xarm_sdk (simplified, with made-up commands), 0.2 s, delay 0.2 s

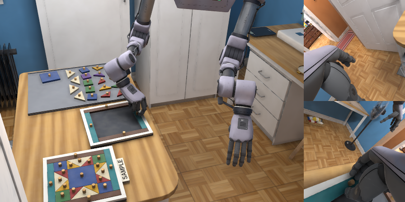R 345 -230 36, 1 2 -100, 35 94 3, 26, tips 15 25 124, 22 66 125, 5 65 125, -11 40 64, -27 38 58. L 594 186 104, 0 0 -100, -100 0 0, 96, tips 15 12 123, 26 -105 124, 5 -106 125, -16 -106 122, -40 -102 103. Base. Camera 1490 77 894, -81 -17 -56, -21 98 1
right.set_servo_cartesian([345.1, -229.8, 35.8, 178.6, 0.1, 159.6])
right.set_gripper_position(231)
right.move_thumb(15.2, 24.6, 124.4)
right.move_index(22.2, 66.1, 125.1)
right.move_middle(5.0, 65.3, 125.4)
right.move_ring(-11.3, 40.0, 64.5)
right.move_little(-27.1, 37.8, 58.3)
left.set_servo_cartesian([594.3, 185.9, 103.6, 180.0, 0.0, -90.0])
left.set_gripper_position(850)
left.move_thumb(15.0, 12.0, 123.1)
left.move_index(25.9, -105.4, 124.4)
left.move_middle(5.0, -106.2, 125.3)
left.move_ring(-16.1, -106.3, 121.7)
left.move_little(-39.7, -102.0, 103.2)
base.move(0.0, 0.0, 0.0)

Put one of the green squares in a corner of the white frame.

right.set_servo_cartesian([344.8, -229.8, 59.5, 178.8, -0.1, 159.6])
right.set_gripper_position(213)
right.move_thumb(15.3, 27.2, 124.2)
right.move_index(22.3, 66.3, 125.1)
right.move_middle(5.0, 65.4, 125.1)
right.move_ring(-11.4, 40.1, 65.7)
right.move_little(-27.2, 38.1, 58.8)
base.move(0.1, -0.1, 0.0)
